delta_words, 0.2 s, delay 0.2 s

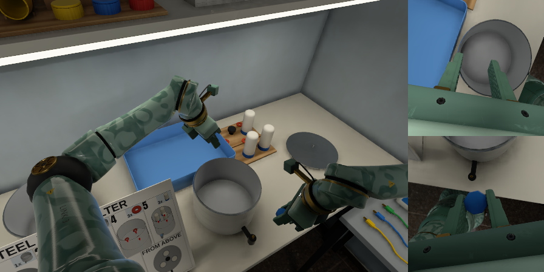R 217 556 297, -26 94 21, 64 0 77, 30. L 36 495 502, 37 90 25, 60 -3 -80, 39. Base. Camera 784, 2 69 72, 100 -3 0

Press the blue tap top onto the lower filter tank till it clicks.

R left 11 down 91 away 2 ccw 1 close 30 L left 12 down 89 away 31 ccw 7 tipleft 2 close 3 B500500500
